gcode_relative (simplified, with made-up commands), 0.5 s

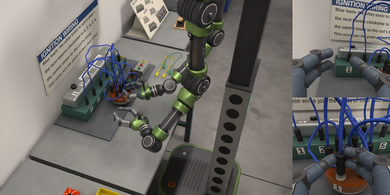R 448 108 121, 98 -8 -19, -7 -99 8, 10, tips 0 -15 144, 12 12 145, -12 12 145. L 394 317 162, 98 -10 16, -10 -99 0, 28, tips 0 23 146, 12 -22 147, -12 -22 147. Base. Camera -203 1419 1420, 28 -68 -68, -93 -38 0

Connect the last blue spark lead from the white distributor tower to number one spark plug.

T1 G91 G1 X-1.0 Y-0.3 Z-15.3 A0.0 B0.0 C0.0 S0.0
T1 M100 (thumb) 0.0 9.1 -6.9
T1 M100 (index) 0.0 -3.1 -0.7
T1 M100 (middle) 0.0 -4.8 -2.4
T2 G91 G1 X-0.3 Y-0.2 Z0.2 A0.0 B0.0 C0.0 S27.4
